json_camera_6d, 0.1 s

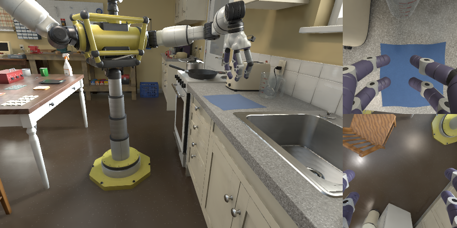R -863 -395 657, -3 93 38, 79 -21 57, 202, tips 29 -117 235, 29 116 235, -29 116 235, -29 -116 235. L 390 -229 1112, 19 89 41, 23 36 -90, 44, tips 30 35 234, 29 -35 235, -29 -35 235, -29 35 235. Camera 1246, 3 -93 -38
{"right": {"position": [-0.863, -0.395, 0.657], "rotation": [-0.609, -0.316, 0.728, 0.793, -0.207, 0.574], "gripper": 0.202, "thumb": [0.029, -0.117, 0.235], "index": [0.029, 0.116, 0.235], "middle": [-0.029, 0.116, 0.235], "ring": [-0.029, -0.116, 0.235]}, "left": {"position": [0.390, -0.229, 1.112], "rotation": [0.954, -0.269, 0.133, 0.229, 0.365, -0.903], "gripper": 0.044, "thumb": [0.030, 0.035, 0.234], "index": [0.029, -0.035, 0.235], "middle": [-0.029, -0.035, 0.235], "ring": [-0.029, 0.035, 0.235]}}

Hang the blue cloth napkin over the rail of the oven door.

{"right": {"position": [-0.863, -0.395, 0.657], "rotation": [-0.609, -0.316, 0.727, 0.792, -0.206, 0.574], "gripper": 0.202, "thumb": [0.029, -0.117, 0.235], "index": [0.029, 0.116, 0.235], "middle": [-0.029, 0.116, 0.235], "ring": [-0.029, -0.116, 0.235]}, "left": {"position": [0.354, -0.195, 1.119], "rotation": [0.969, -0.109, 0.223, 0.247, 0.368, -0.896], "gripper": 0.044, "thumb": [0.030, 0.035, 0.234], "index": [0.029, -0.035, 0.235], "middle": [-0.029, -0.035, 0.234], "ring": [-0.029, 0.035, 0.235]}}
